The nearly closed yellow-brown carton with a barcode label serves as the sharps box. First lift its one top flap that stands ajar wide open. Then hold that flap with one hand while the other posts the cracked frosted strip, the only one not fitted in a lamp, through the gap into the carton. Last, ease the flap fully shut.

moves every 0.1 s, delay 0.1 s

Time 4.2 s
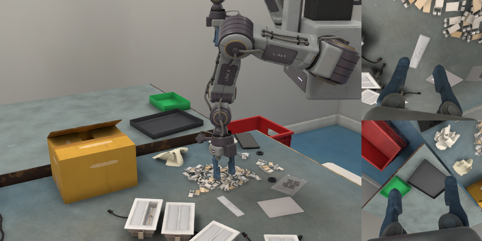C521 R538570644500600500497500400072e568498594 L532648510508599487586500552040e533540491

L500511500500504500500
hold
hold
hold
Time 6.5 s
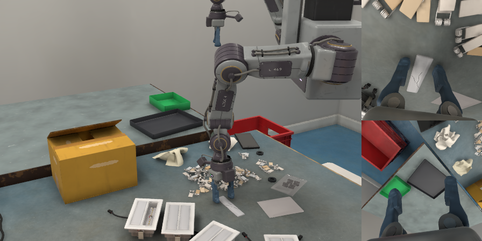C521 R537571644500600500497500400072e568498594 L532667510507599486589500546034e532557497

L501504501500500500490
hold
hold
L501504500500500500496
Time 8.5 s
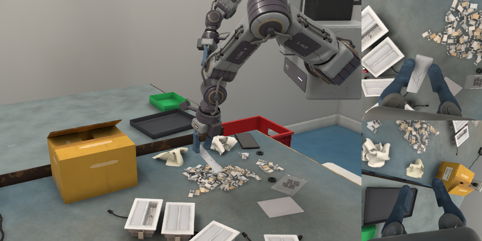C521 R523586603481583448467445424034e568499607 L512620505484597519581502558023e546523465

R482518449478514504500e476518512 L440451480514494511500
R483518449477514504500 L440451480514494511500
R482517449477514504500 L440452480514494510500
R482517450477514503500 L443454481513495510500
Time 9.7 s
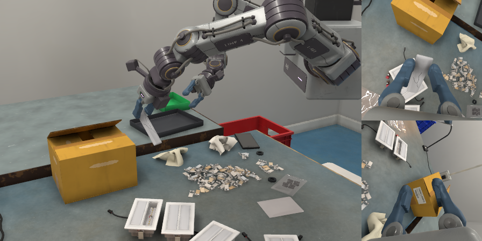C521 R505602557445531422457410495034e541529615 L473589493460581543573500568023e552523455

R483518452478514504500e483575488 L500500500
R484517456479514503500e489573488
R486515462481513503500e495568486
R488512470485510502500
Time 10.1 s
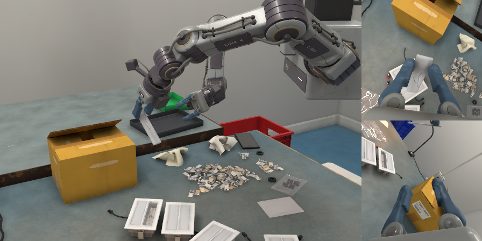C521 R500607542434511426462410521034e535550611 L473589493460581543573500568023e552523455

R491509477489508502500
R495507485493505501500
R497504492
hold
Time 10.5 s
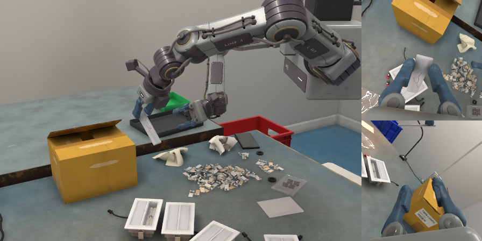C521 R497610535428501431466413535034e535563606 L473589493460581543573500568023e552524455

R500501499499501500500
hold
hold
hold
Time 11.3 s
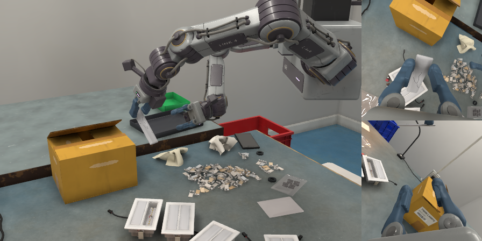C521 R494611538425500434467413537034e534565607 L469589496461581544575500566023e549524456

B555500439
B558500436
B555500440
B545500450
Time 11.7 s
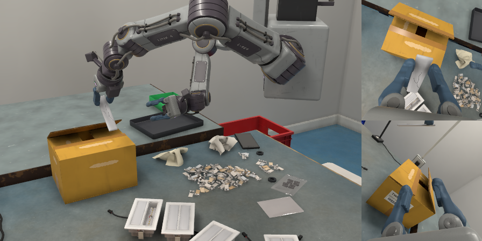C521 R471610559415500448474413542034e524565619 L439589522469581550585500553023e514524468

B530500466
B513500485
hold
R502501498
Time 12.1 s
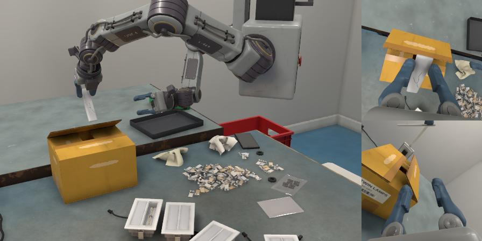C521 R461610571411500455477413544034e518565628 L427589537473581552589500545023e492524479

hold
hold
hold
hold
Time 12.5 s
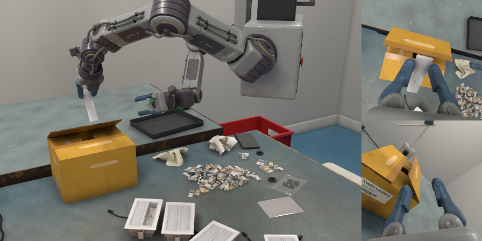C521 R462610570411500455477413544034e518565627 L428589536473581552589500546023e493524478

R494505497
R487511493
R477519487
R471524483
R468523482
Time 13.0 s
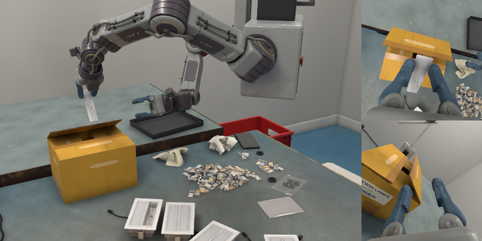C521 R459613569411500455477413544034e518568626 L428589536473581552589500546023e493524478

R468519482
R469513483
R471508484
R473504485
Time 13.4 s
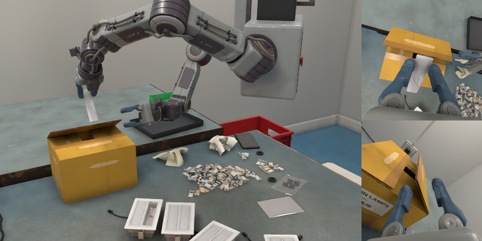C521 R449619563411500454478413544034e518575619 L427589536473581552589500546023e493524478

R477502488
R484500492
hold
R497500498
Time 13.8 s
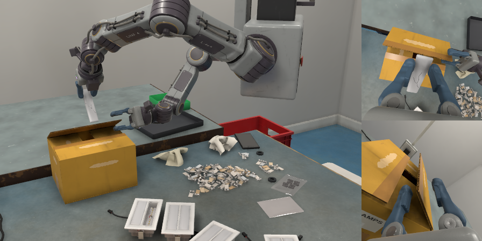C521 R441620559411500454478413544034e518578614 L427589536473581552589500546023e493524478

hold
hold
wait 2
R500500500500500500466
hold
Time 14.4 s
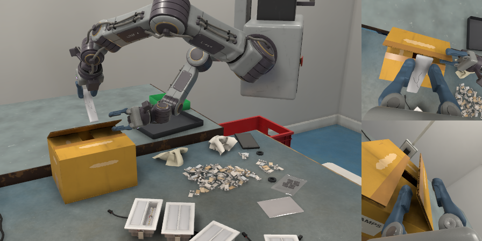C521 R440620559411500455477413544034e518578613 L427589536473581552589500546023e493524478

hold
hold
hold
hold
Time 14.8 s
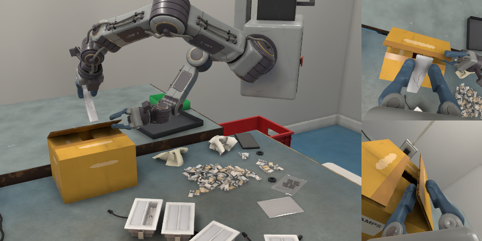C521 R440620559411500455477413544009e518578613 L427589536473581552589500546023e493524478

hold
hold
hold
hold
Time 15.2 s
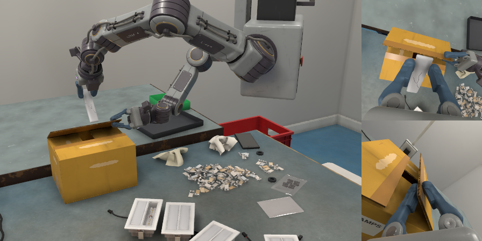C521 R440620559411500455477413544002e518578613 L427589536473581552589500546023e493524478

hold
R500498501497500499500
R499496503494500497500
R498493505489500495500
R497490506486500493500
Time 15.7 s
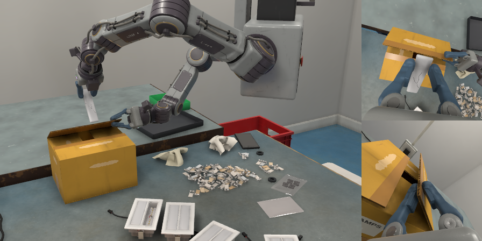C521 R440620559411500455476414546002e518578614 L427589536473581552589500546023e493524478

R496488508482500491500
R495487510480500489500
R494487511478500489500
R493488512478500488500
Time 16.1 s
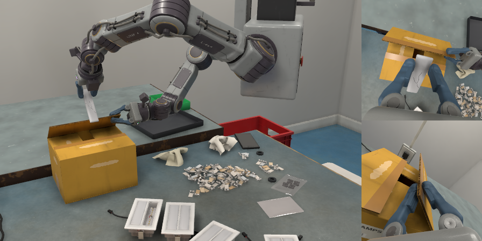C521 R439617561411500455469426560002e518577617 L428589536473581552589500545023e493524478

R493488513478500488500
R492489514477500488500
R492490514477500488500
R492492515477500488500
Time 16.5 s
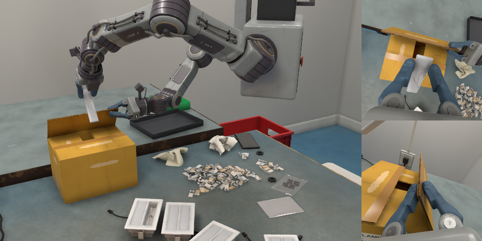C521 R437613565411500454461447575002e519575622 L427589536473581552589500546023e493524478

R492493515478501488500
R492494516478501488500
R492495516478501489500
R492497516477500489500
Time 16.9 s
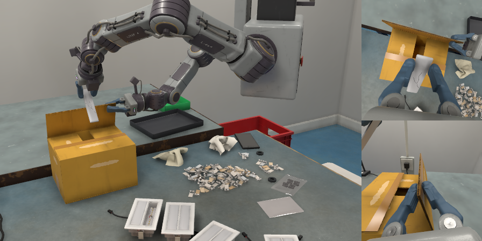C521 R435611570411501454456472585002e520576626 L427589536473581552589500546023e493524478

R492498516477500489500
R492499516477500488500 L499501501
R492500517477500488500 L496505507
R491502517477500488500 L492511516
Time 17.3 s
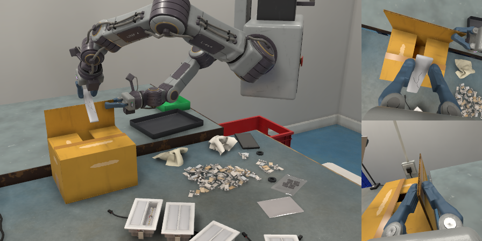C521 R432610575411500454454499589002e522578628 L427589536473581552589500546023e493524478

R491502516478500488500 L487520527
R491504516478501488500 L481526538
R492505516478501488500 L477533546
R493506516478501489500 L475536551
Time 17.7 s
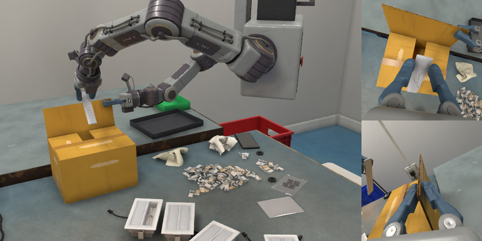C521 R430611579411500454456526586002e523580629 L424594543474581552589500545023e489527485

R494507514480500490500 L476535550
R495506511483500491500 L478532545
R496505508487500493500 L483525536
R497504505490500495500 L488519527
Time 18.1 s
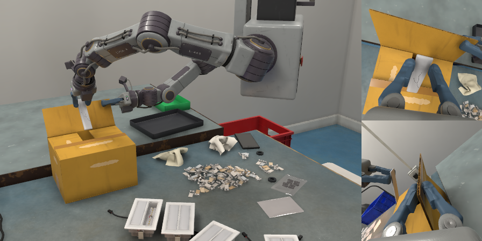C521 R428613584411500454460549577002e525583629 L417604558474581552589500545023e483538501

R498503503 L493512517
hold
hold
L499500501
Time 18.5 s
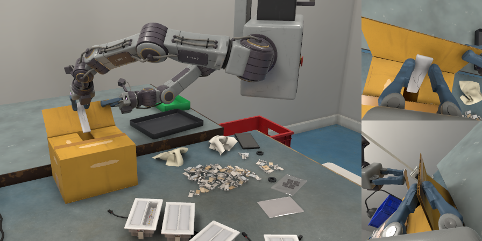C521 R427614585411500454463557573002e525585628 L414609565473581552589500545023e482545509

hold
hold
L502506496
L504513492
L506521488
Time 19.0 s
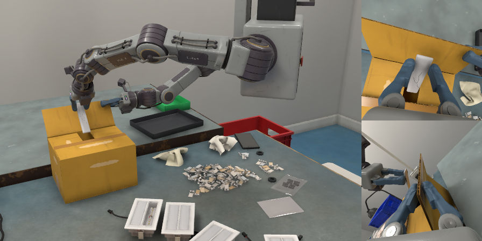C521 R427614585411500454463557573002e525585628 L414610565473581552589500546023e482546509

L507525486
L508527485
L508527485
L508527485
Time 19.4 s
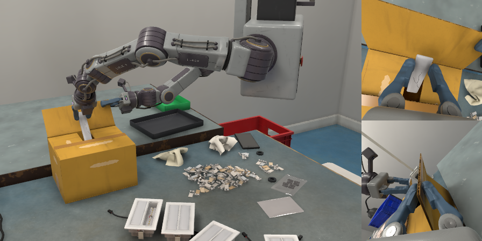C521 R427614585411500454463557573002e525585628 L416617560473581552589500546023e481547505

L508526485
L508524487
L507520489500500500516
L504513493
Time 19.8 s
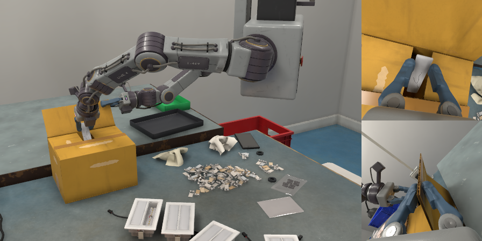C521 R427614585411500454463557573002e525585628 L418625556473581552589500546023e481550501

L502507496
hold
hold
hold
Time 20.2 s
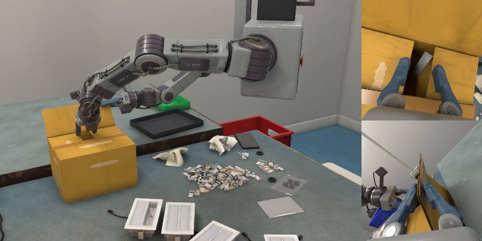C521 R427614585411500454463557573002e525585628 L419628555473581552589500545039e481551500

hold
hold
R500500500500501500540 L501490497
R500499500500501500540 L503478494
R501499498502500501540 L506463487
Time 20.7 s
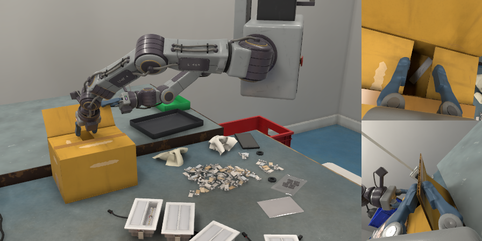C521 R427614585411500454463557573002e525585628 L419627555473581552589500545039e481551500

R502497496505500503540 L509452481500500500533e509461472
R504496494510500506540 L515446472e515456462
R505494491514500508540 L520445464
R507494489518499510540 L524448456
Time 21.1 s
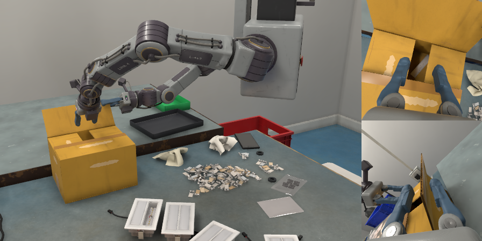C521 R427613585411500455462553575032e525584629 L421615549472581552589501546040e483540492

R509493486520497511500 L527453452
R510494485520495513500 L526459453
R512495484520492513500 L524465458
R513496483519490513500 L519472466
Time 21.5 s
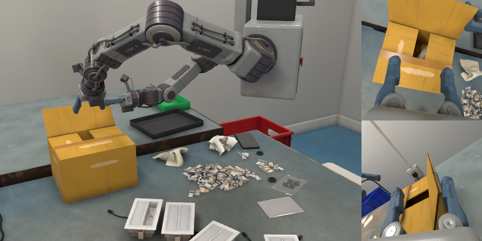C521 R430611581412500453455533583067e524581630 L429600535472581552589501546072e491528477

R514497483519488512500 L514479476
R514498483518486512500 L508488485
R514500484518485511500 L504494493
R514501485518484510500 L502498497
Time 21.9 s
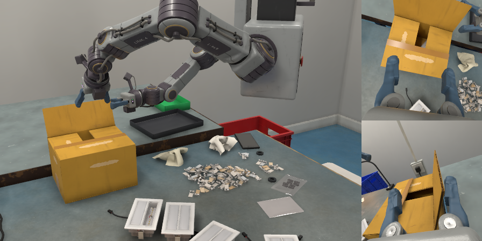C521 R434610576418499443443509582072e523578630 L434592526472581552589501546072e498523469

R515503486518483509500
R515505486519483507500
R515506486519483506500
R514507486519484506500
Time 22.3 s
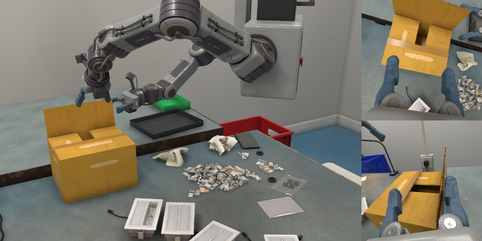C521 R438611571429504430430488570072e522575630 L434592526473581552589500546072e499523468

R513508487519484505500
R513509487520484505500
R513510488521485504500
R512512489522486504500
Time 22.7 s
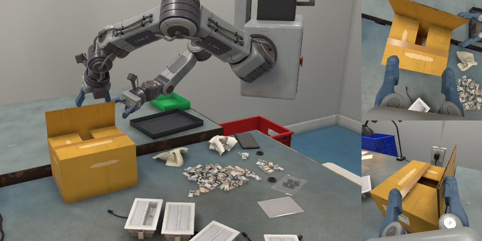C521 R442613567441516421421470553072e520570629 L434592526473581552589500545072e499523468

R511513489522488504500
R510514490523490505500
R509515491524492506500
R507516492524494508500
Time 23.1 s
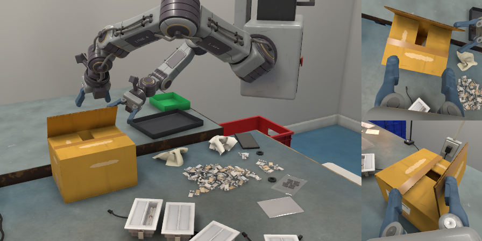C521 R446617563451532419416457534072e518563626 L434592526473581552589500545072e499523468

R506517492524497509500
R504518493524498510500
R504518494523500511500
R503519495523500512500
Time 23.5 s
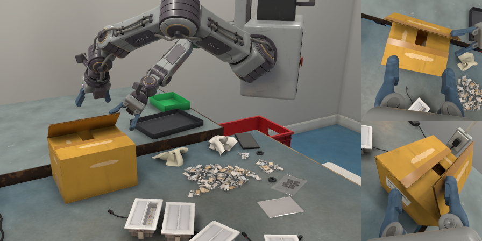C521 R448622560451547427420443517072e516556621 L434592526473581552589500545072e499523468

R503519497523500512500
R502518498522500512500
R501517499521500511500
R500515499520500510500
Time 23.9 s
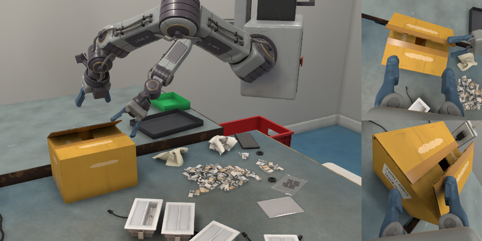C521 R449628559445557440427431501072e515552614 L434592526473581552589500545072e499523468

R500515500519500509500e499499483
R499514500518500509500e499504488
R500514501517500509500e499507492
R500514502516500508500e499508491
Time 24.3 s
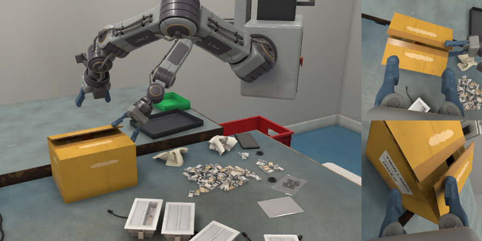C521 R449633559438562452435425486072e514551608 L434592526473581552589500545072e499523468

R500513502514500507500e499509492
R499512502511501506500e500509495
R499511501508501504500e500509496
R500507501505500503500e499508497
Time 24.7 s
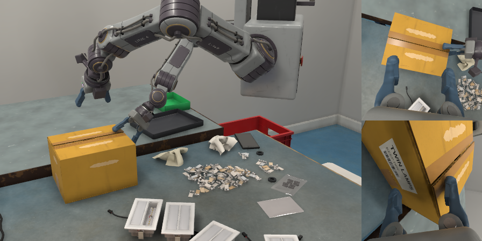C521 R448637560433564462441423474072e514554606 L434592526473581552589500545072e499523468

Re500503498
R500503500502500500500
R501503500
hold
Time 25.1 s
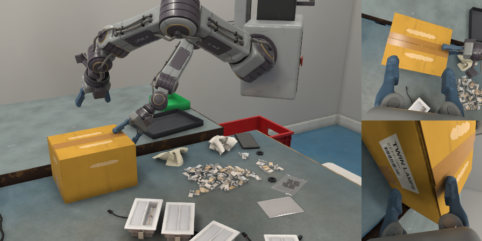C521 R448638560431563465444423471072e514555606 L434591526473581552589500545072e499523468

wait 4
L501500499
hold
hold
hold
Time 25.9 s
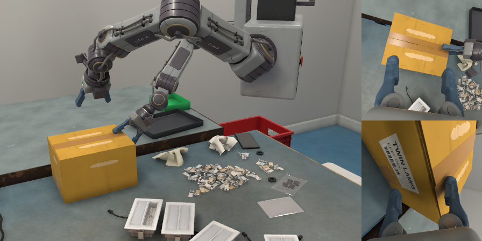C521 R448638560431563465443423471072e514555606 L434592525473581552589500545072e499523468

hold
R504493502e500494508
R509482505e501484518
R520469510
R530459516
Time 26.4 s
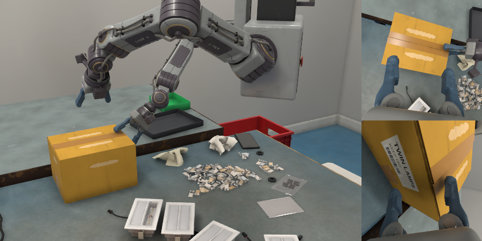C521 R450636561432564465443423471072e514554607 L434592525473581552589500545072e499523468

R537458519
R540462521
R534470518
R526478514
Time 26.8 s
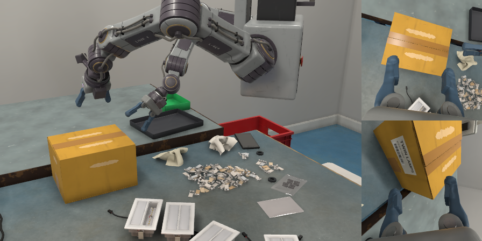C521 R461623566432564466443423471072e517540616 L434592525473581552589500545072e499523468

R516486508
hold
hold
hold
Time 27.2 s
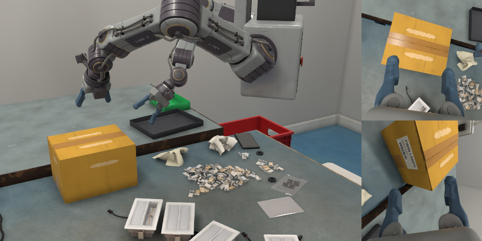C521 R466619569432564465443423471072e520533620 L434592525473581552589500545072e499523468

hold
hold
hold
hold
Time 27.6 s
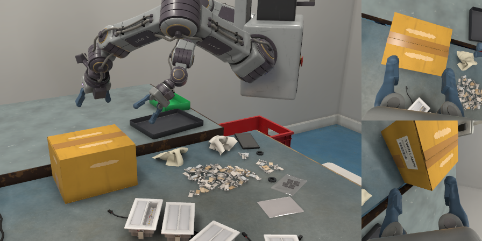C521 R466619569432564465443424471072e520533621 L434592525473581552589500545072e499523468

hold
hold
hold
hold
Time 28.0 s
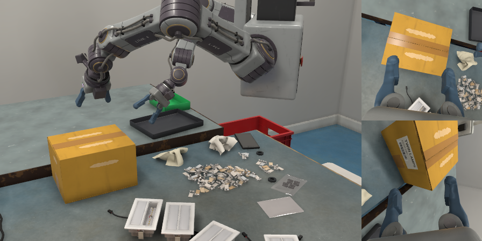C521 R466619569432564465443424471072e520533621 L434592525473581552589500545072e499523468

done
